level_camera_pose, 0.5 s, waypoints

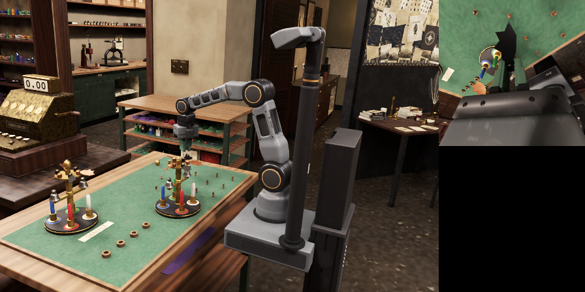R -126 506 1535, -2 100 2, 86 1 52, 13. Base. Camera 731, 1 30 95, 100 -4 0
R468626634498600502586501552013 B500500500

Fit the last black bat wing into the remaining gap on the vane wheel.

R458619609495600500522501598000 B500500499
